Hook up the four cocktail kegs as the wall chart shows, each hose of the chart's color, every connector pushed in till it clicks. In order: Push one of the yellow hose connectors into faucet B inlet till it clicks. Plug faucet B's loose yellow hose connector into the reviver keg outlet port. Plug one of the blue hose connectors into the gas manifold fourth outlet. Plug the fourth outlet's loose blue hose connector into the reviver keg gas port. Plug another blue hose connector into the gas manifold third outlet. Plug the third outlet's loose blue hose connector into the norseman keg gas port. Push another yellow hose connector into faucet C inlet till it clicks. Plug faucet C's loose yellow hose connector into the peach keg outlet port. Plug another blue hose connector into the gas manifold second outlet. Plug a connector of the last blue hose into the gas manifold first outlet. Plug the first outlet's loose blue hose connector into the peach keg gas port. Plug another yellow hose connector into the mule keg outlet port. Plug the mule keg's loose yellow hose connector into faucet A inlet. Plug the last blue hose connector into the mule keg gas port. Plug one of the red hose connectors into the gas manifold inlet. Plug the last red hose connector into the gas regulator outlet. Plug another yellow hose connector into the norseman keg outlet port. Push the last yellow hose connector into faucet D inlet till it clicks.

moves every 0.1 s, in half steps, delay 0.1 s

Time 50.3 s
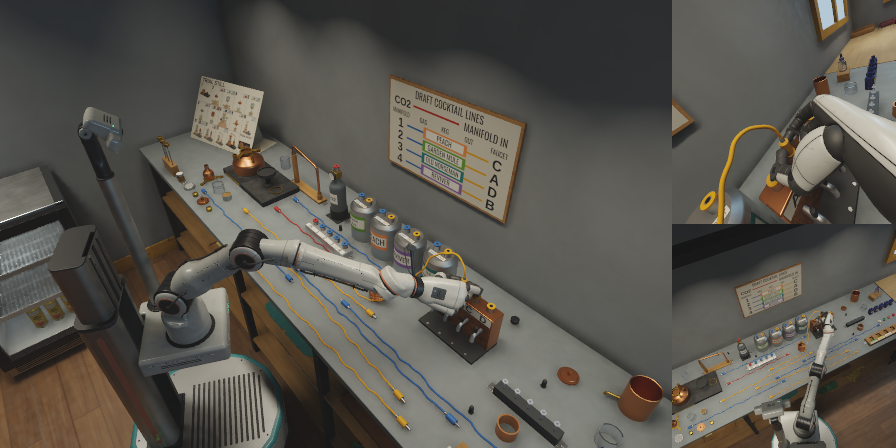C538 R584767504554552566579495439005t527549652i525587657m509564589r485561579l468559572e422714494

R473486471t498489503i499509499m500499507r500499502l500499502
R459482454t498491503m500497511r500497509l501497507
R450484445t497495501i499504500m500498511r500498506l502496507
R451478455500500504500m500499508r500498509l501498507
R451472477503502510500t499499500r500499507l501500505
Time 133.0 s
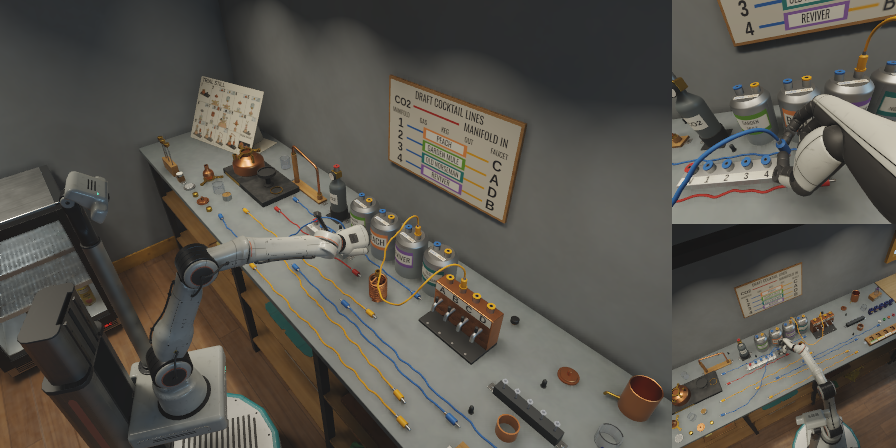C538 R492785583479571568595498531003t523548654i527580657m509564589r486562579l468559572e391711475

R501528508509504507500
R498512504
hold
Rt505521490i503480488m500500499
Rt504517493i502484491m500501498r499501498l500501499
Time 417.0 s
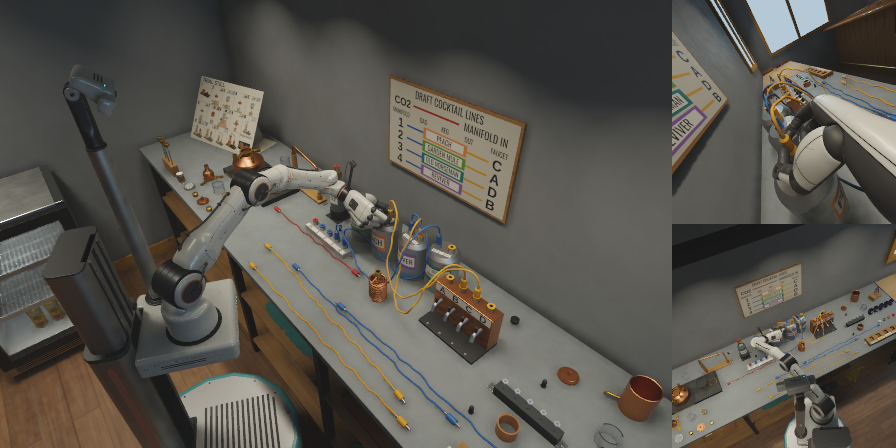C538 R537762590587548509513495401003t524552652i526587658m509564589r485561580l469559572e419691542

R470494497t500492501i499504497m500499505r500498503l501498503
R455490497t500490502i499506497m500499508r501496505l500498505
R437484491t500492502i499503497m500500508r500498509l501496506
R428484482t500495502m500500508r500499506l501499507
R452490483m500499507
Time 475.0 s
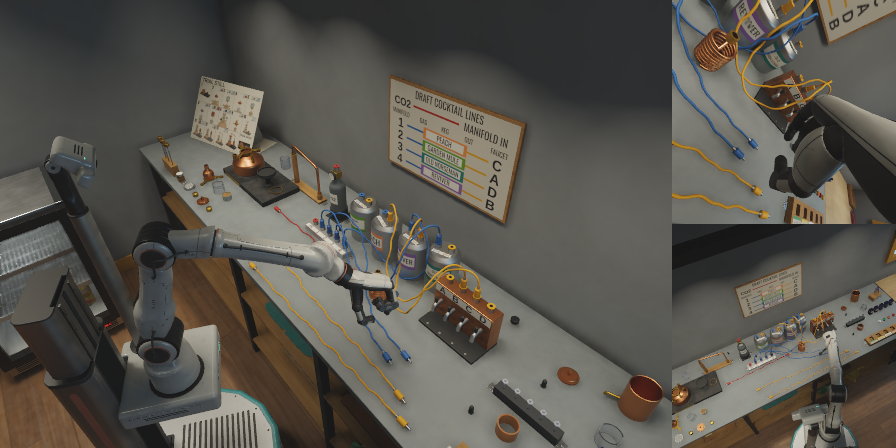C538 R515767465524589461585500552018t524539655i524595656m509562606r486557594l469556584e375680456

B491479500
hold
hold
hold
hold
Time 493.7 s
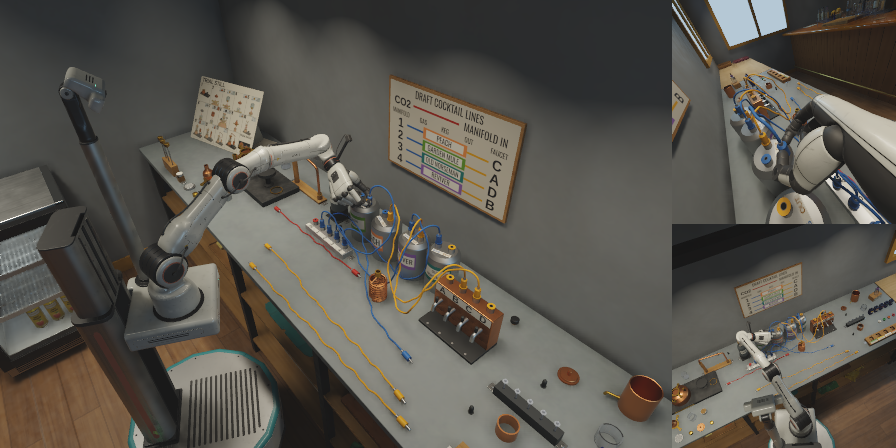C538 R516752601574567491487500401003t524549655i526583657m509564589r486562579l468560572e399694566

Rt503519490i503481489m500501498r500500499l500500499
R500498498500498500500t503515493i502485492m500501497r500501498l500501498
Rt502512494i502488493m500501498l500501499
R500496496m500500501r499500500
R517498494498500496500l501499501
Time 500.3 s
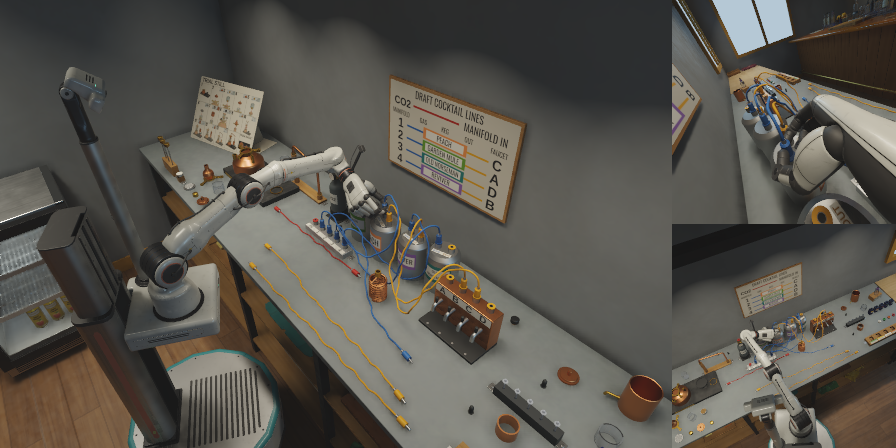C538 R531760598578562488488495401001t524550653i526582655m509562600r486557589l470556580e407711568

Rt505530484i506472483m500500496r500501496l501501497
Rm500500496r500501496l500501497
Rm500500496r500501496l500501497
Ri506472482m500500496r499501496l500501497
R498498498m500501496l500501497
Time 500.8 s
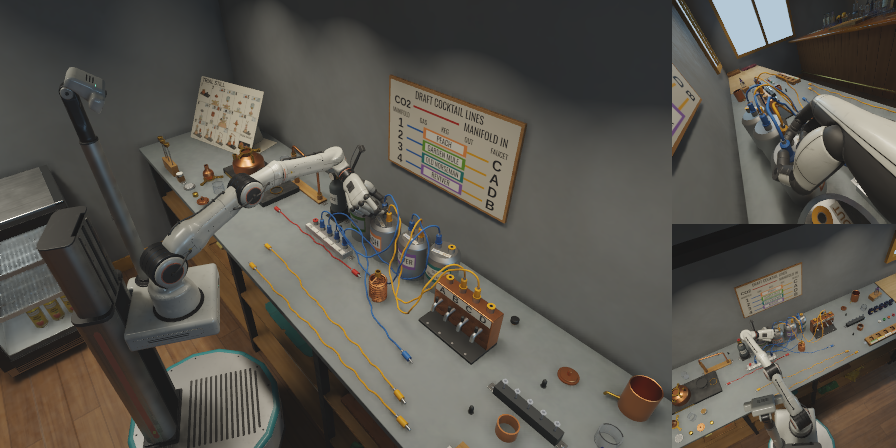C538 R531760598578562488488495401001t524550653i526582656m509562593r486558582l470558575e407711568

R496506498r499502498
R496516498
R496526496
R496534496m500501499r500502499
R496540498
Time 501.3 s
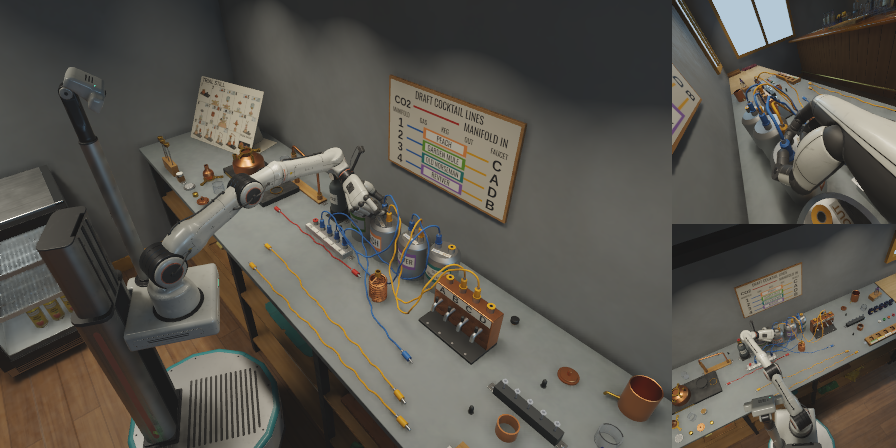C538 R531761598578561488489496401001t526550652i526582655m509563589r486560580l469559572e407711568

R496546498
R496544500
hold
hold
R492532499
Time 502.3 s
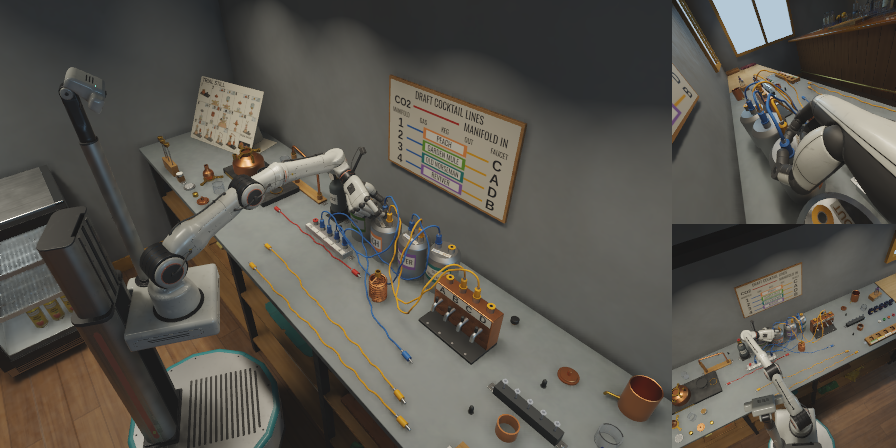C538 R531762598577563488488495401001t526551653i526583656m509564589r486561579l469559572e408713568

hold
R496500498t502515493i503484492
R498498496t501500500i500499500
Rt500499500i499500500
Rt500499500i499501500
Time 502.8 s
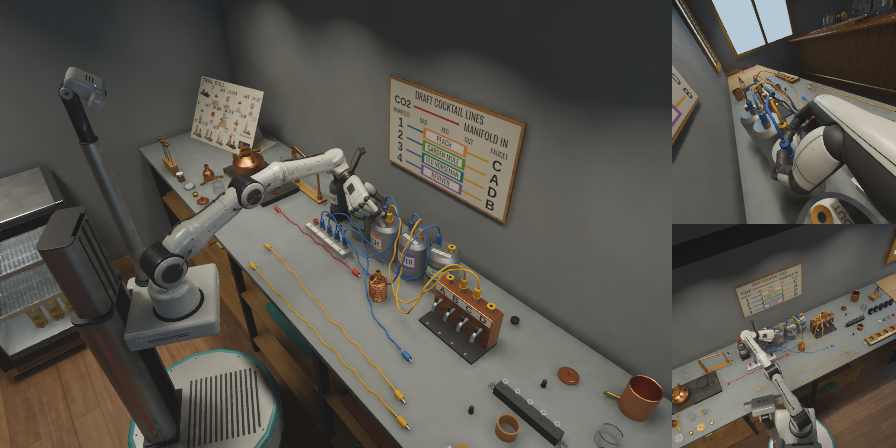C538 R531762598578562488488495401004t526549653i526585657m509564589r486561579l469559572e408712568

R494500499t500499499i500501499
R486498500t500498499i500502499
R474492501t499491500i499509499m500498506r500498505l500500503
R460486502t499490502i499510500m500497510l500498505
R440486501t499494502i499506500m500498511r500496506l501497508
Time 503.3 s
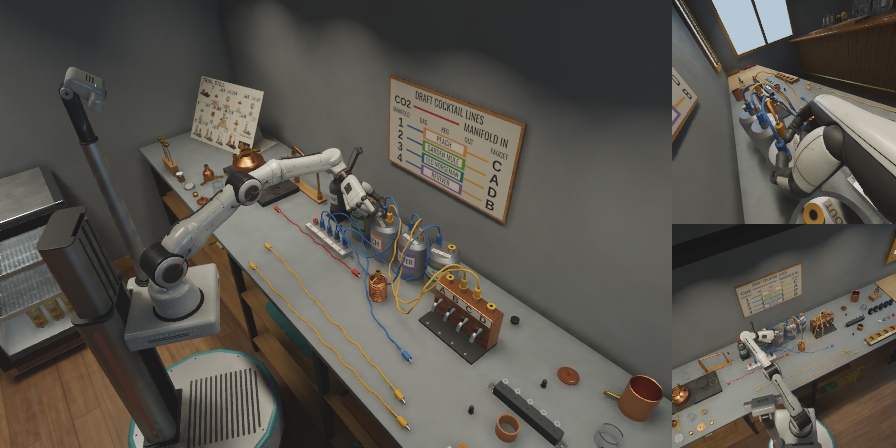C538 R526761599578562488489495401016t525541653i525594656m509562595r486559583l469558575e405705568

R427486498m500500509r500498507l501498506
R447490496i500499500m500501506r500499506l500500504
Rr500501505l501500502
R500500496m500500502r500500503l501500502
Rm500500501r500500503l501500502
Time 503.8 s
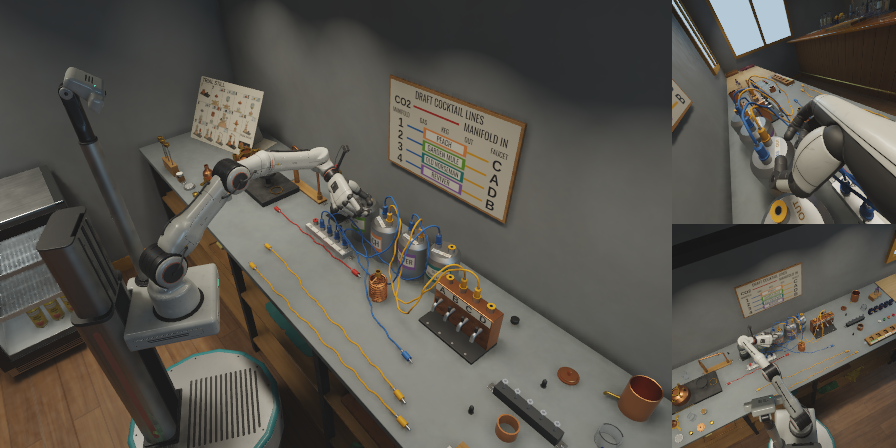C538 R516759598578562488488495401018t524539655i524595656m509562605r486557592l470556582e399695567

R496494498l500500502
R482482498502502502500
R462472498505504508500l500499501
R441476499508508515500
R426488500512512521500
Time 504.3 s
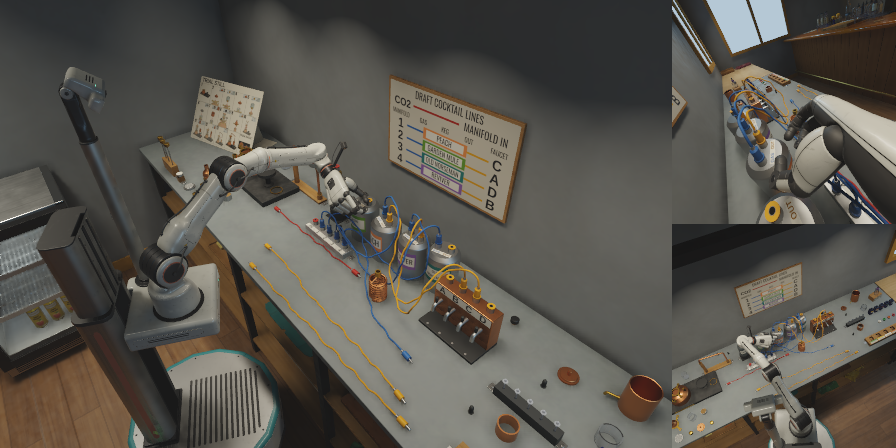C538 R509755599574566488486498401018t524539655i524595656m509562605r486557594l469555585e396690565

R418504503515514526500
R416516505517514530500
R418526505518516532500
R418528503517516530500
R416532505517516530500
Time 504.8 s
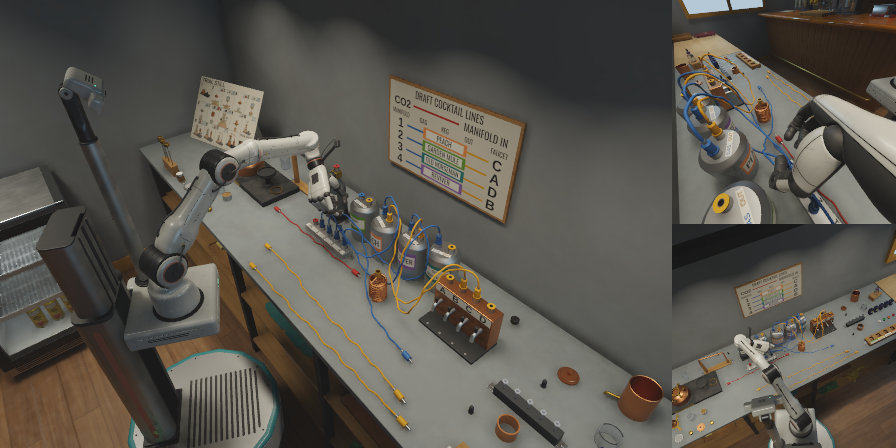C538 R486761600553584491472507404018t524539655i524595656m509562605r486557594l469555585e391684563

R414532506518516532500
R414534508518516532500
R410536508518516532500
R408536508517516530500
R408534508517516530500
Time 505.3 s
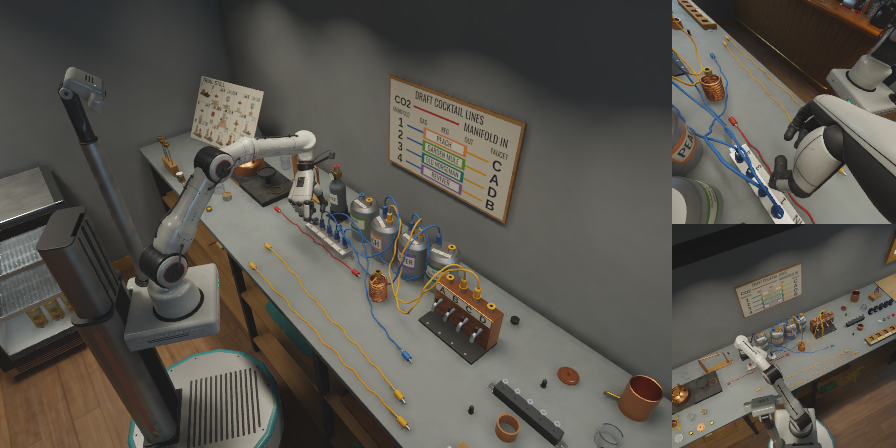C538 R460771603527596499455512411018t524539655i524595656m509562605r486557594l469555585e389679560

R406534509520516532500
R406532509520516532500
R408528508518516532500
R408524508518516534500
R408524508518516534500
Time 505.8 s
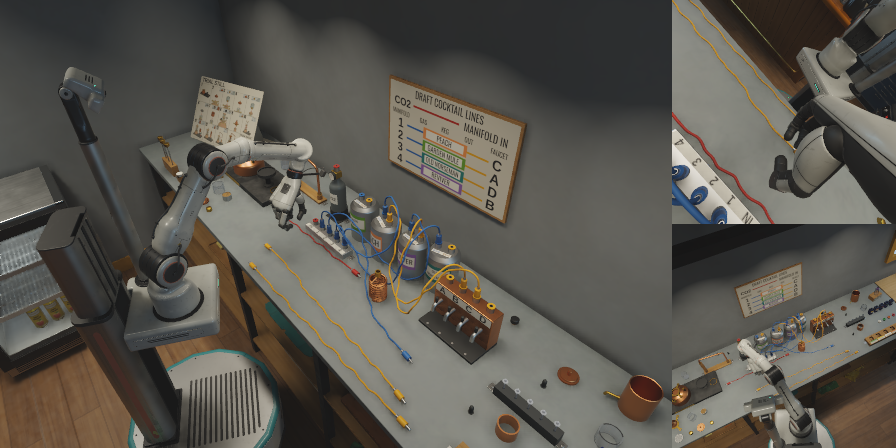C538 R434780607501599513439510421018t524539655i524595656m509562605r486557594l469555585e386674556

R412524508518514532500
R414528508518514532500
R422530507517514530500
R434536503515512528500
R448538502513510523500
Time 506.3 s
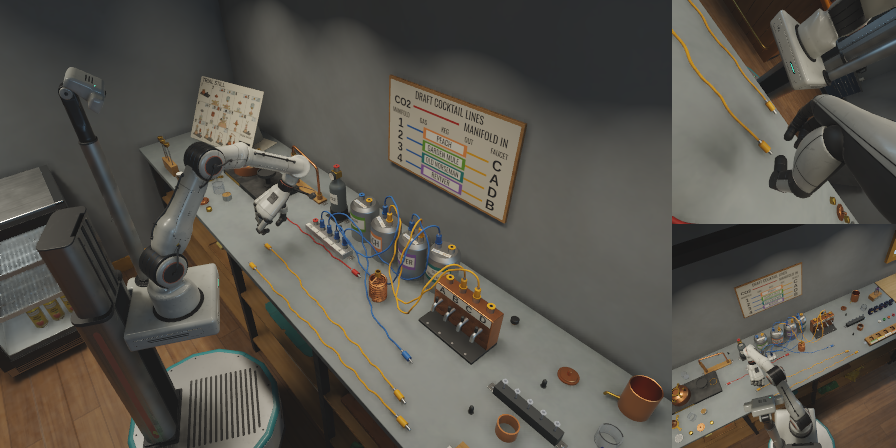C538 R411788610477593528428503431018t524539655i524595656m509562605r486557594l469555585e386672553

R468542500510508517500
R482538498507506511500
R492524499505502508500
hold
hold
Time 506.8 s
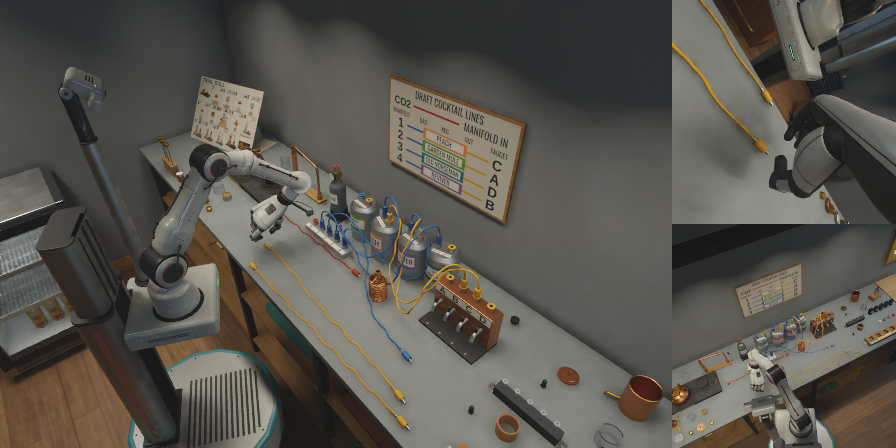C538 R406795611470589534425500434018t524539655i524595656m509562605r486557594l469555585e389675554

R500498496
hold
hold
R501514494511500509500t500501500i500499500
R501532490522502518500t500506498i500495498m500500497r500500497l501501498
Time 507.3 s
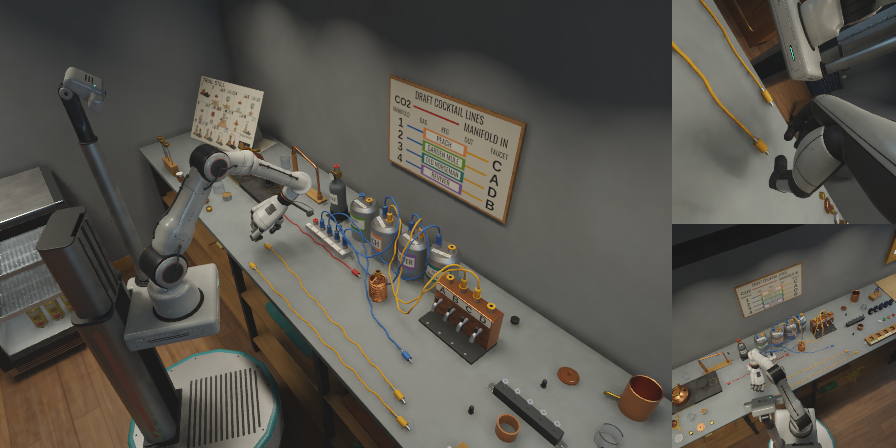C538 R406796611468587536425500434018t524539655i524594656m509562605r486557594l469555585e390676554

R502544486527502521500t500502499i500498499m499500500r500500499l501500500
R503544488524502519500t500499501i500500501m500500501r500500501
R501540490515500512500t500497501
R497536494509500505500
R498528498
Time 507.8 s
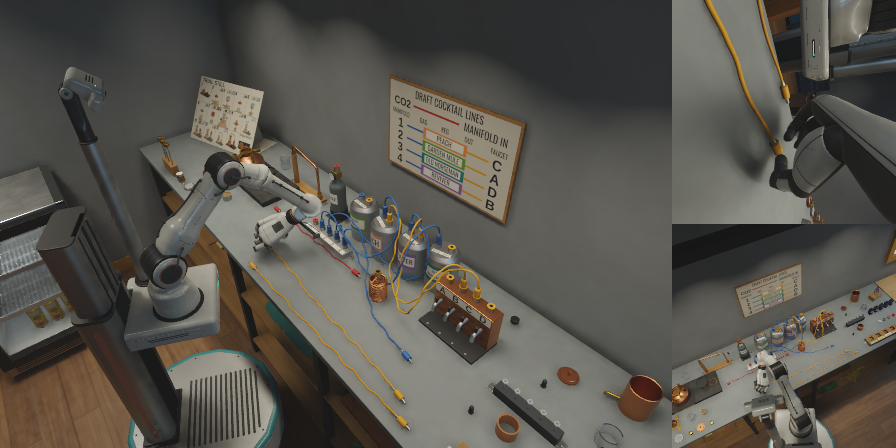C538 R406807610456574551424500435016t524540654i524593657m509562605r486557594l470555585e399683554

R500522498
R500512498
hold
hold
R500504498t501506501i501495501
R500502498
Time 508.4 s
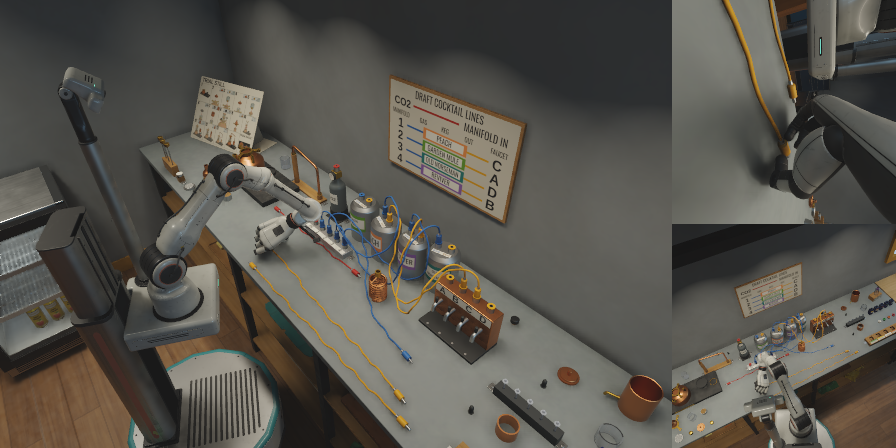C538 R406810610457574551424500435016t524540654i524593656m509562605r486557594l470555585e400685555

R500502498i501495500
R500502498i500494500
Rt500501500
Rt500502500i501494500
Rt500503500i501494500
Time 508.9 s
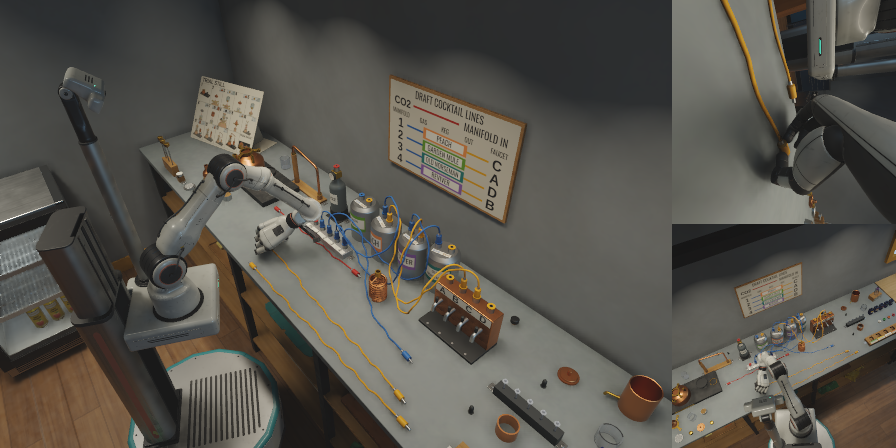C538 R406809609457574551424500435008t524546655i525588657m509562605r486557594l470555585e400684555

Rt500503500
Rt500503500i501494500
Rt501502498i501495498r500500499
Rt502511494i503487493m500500497r500500496l500501497
Rt503520489i504479488m500500495l501500496
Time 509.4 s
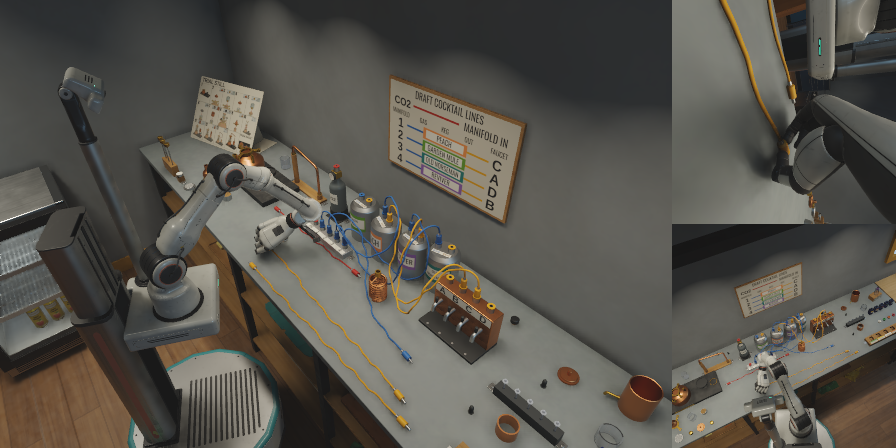C538 R406809609457574551424500435003t524549654i525584657m509562605r486557593l470555585e400685555

Rt503522488i504478487r500500496l501501496
Rt503523488i505477487m500500495r500500496l501501496
Rm500500496r500500496
Rm500500496r500501496l500501497
Rm500500496r499501496l500501497
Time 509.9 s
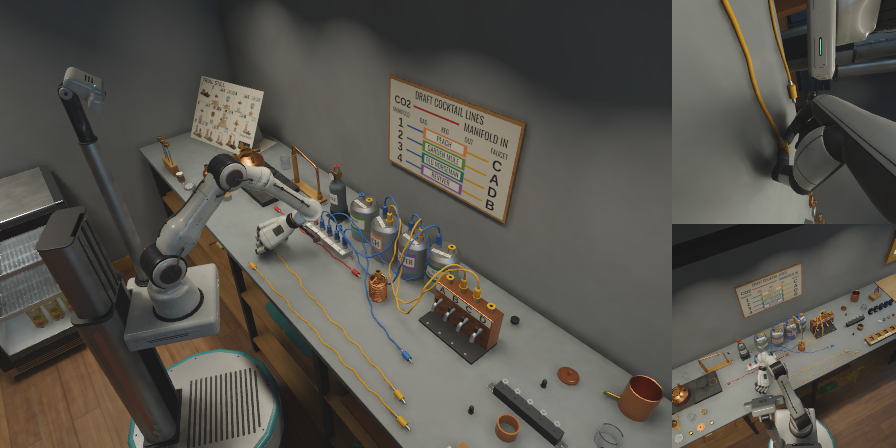C538 R406810609457574551424500435002t524550654i525584656m509562597r486557587l470557578e400684555

R500498498m500500496r499501496l500501497
R500478500m500500496r500501496l500501497
R498454500m500501496r500501497l500501497
R496440500t502519490i504480489r500502497
R495438507t502515493i503484492m500501497l500501498
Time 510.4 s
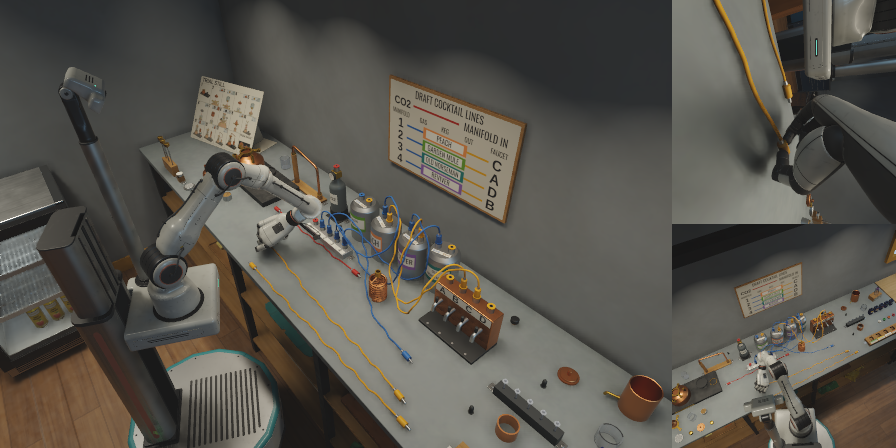C538 R406803610457574551424501435002t525549654i525584656m509562590r486558581l469559573e397680552

R491432527502496502500t502516492i503483491m500502498r499502498
R489426544504490500500t502519491i504481490r499502499
R497420547501484490500t502521489i504479488m500501500
R506416540496482478500t503523487i505477486m500500501
R510414531493482471500t503523488
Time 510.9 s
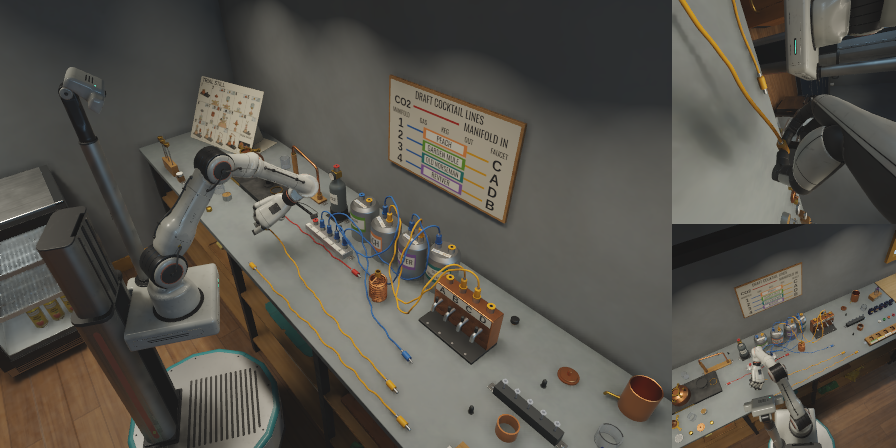C538 R405784619457576548430505429002t524550654i531583657m509565588r486561579l469560572e389674553

R511418527492482469500t505522489
R515424523490482469500
R516428520491482471500
R520432518492482469500
R524440515492480469500
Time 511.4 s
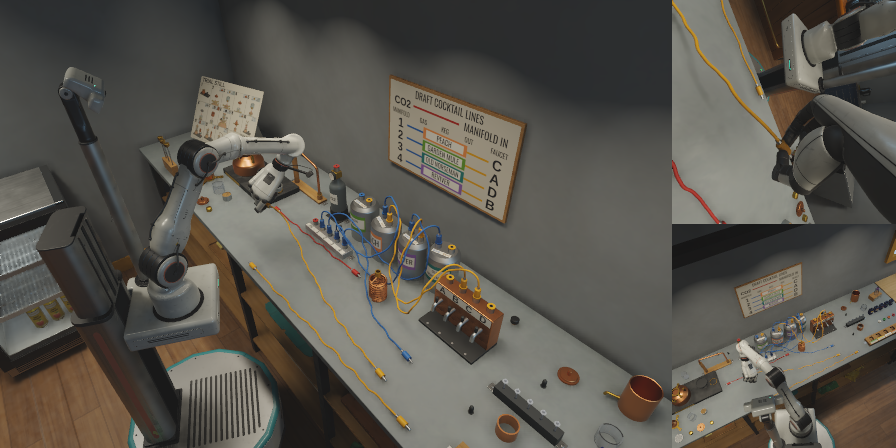C538 R410764625474590536446517417003t524549654i525583657m509564589r486561579l469560572e379669553

R529446511490480469500
R533454508490482469500
R539460506492482469500
R541464503492482469500
R544468499492482467500
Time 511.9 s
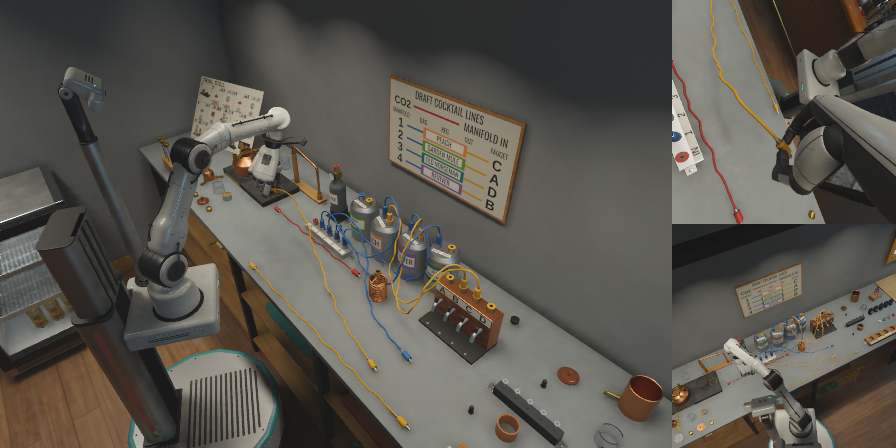C538 R421751628495596526468523408003t525549654i525583657m509564589r486561579l469560572e374669556

R546472497492482467500
R550476494492482469500
R554480494492480469500
R553484492492480469500
R553484492492482467500
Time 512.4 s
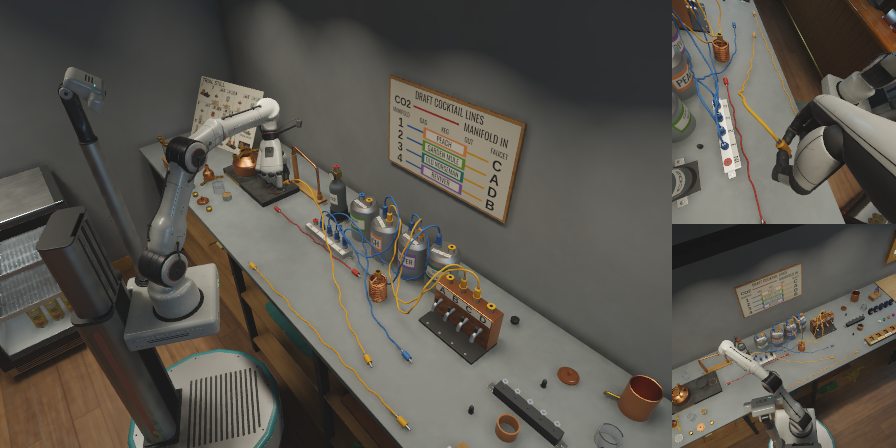C538 R436745627519596521492523403003t525549654i525583657m509564589r486561579l469560572e371667555

R553486492492482467500
R555486490492482467500
R555486490492480467500
R555486490494480466500
R553486490494482468500
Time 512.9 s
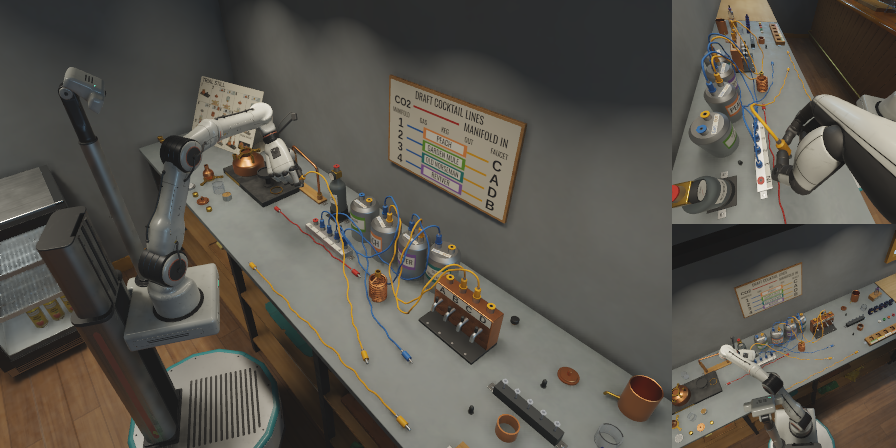C538 R452740625543588521516515402003t525549654i525583657m509564589r486561579l469560572e368664552

R553488488493484471500
R549498484496490478500
R544510477498496486500
R551518466499498488500
R560522459498498486500
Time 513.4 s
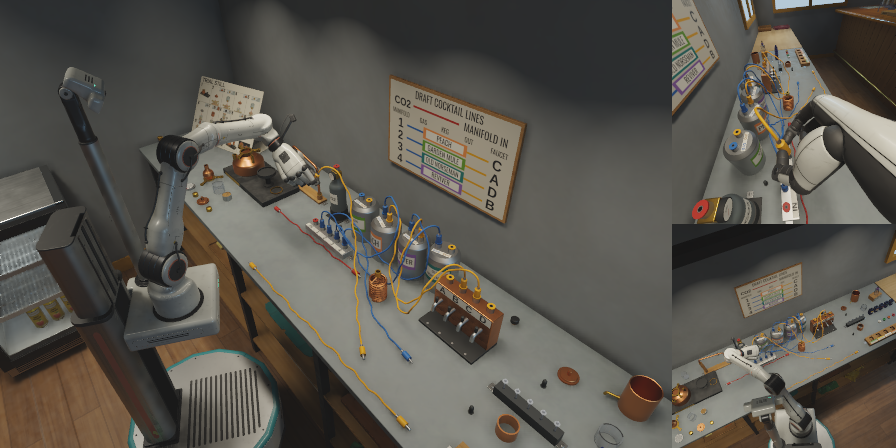C538 R467740622557579523529507404003t525549654i525583657m509564589r486561579l469560572e369663550

R573526466498492484500
R584528475496488484500
R586526478498490484500
R580520479502494484500
R567520488503496488500
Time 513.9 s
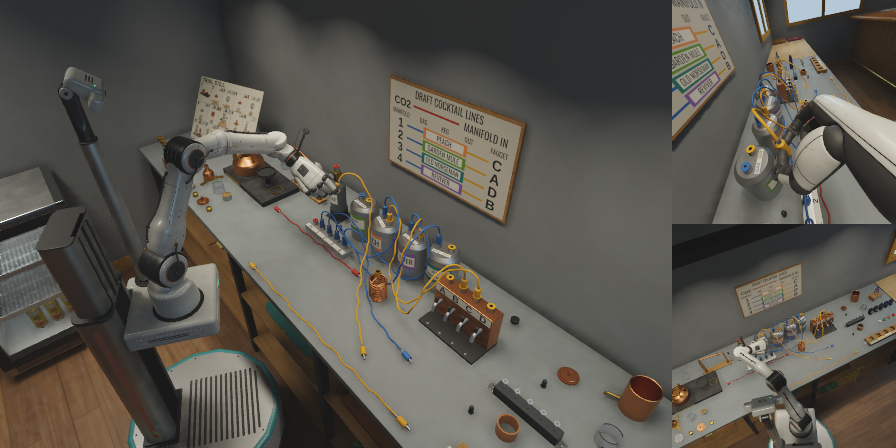C538 R489746615565571526536501407003t525549654i525583657m509564589r486561579l469560572e376666550

R554522500501498492500
R541524507501500494500
R529520511
R515510506
hold
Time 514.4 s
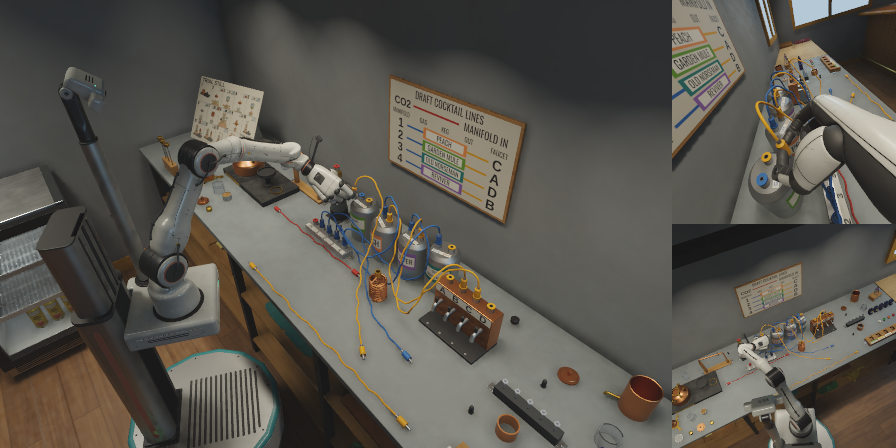C538 R502752617569567528538500407003t525549654i525583657m509564589r486561579l469560572e382671554

Rt503522488i505479487
Rt502517491i503483490m500500499r500501499
Rt502513494i503487493m500501497r500502498l500501499
Rt501510495i502490495m500500498r500501499
R498496498m500500501
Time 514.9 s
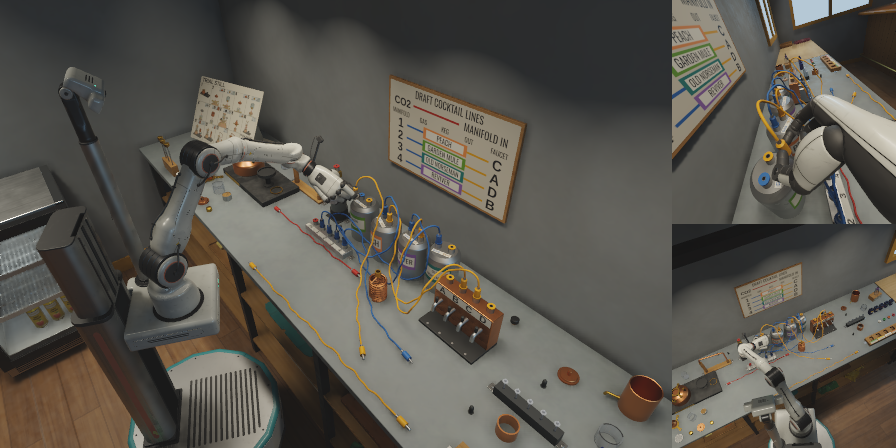C538 R502752617569567528538500407003t525549654i526583657m509565587r486562578l468561571e382671554

Rr500500501l501499501e498508498
Re495516494
Re495520492
Re493522493
Re493526493
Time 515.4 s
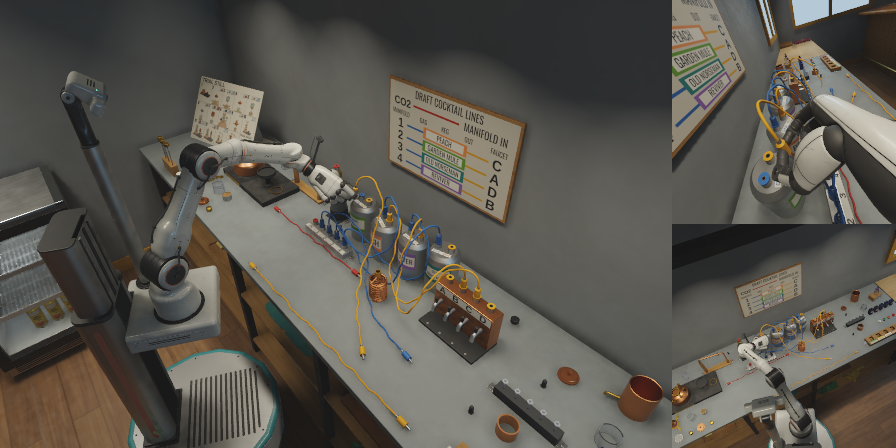C538 R502752617569567528538500407004t524549654i525583657m509565588r486562579l469560572e381675553

Re493530491
Re493532491
Re493532491
R498496496e493534493
Re493534493
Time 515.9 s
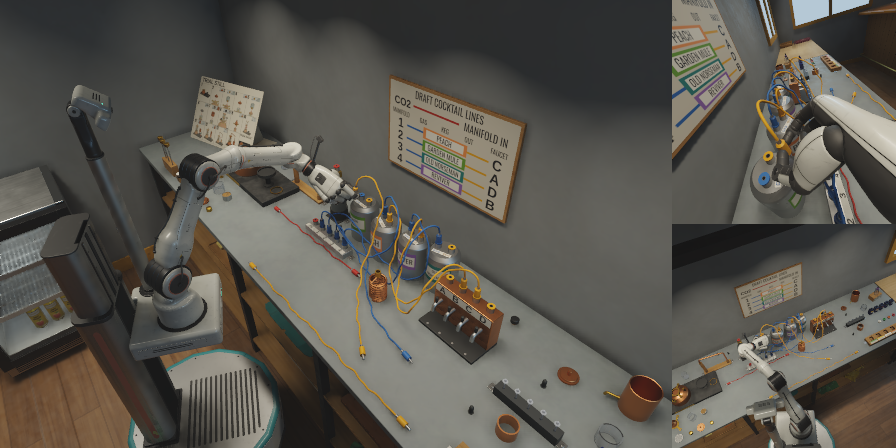C538 R502752617569567528538500407004t524549654i525583657m509565588r486562579l469560572e379684551

Re495534494
Re495532494
Re498528496
Re498524496
R500500498e498518498
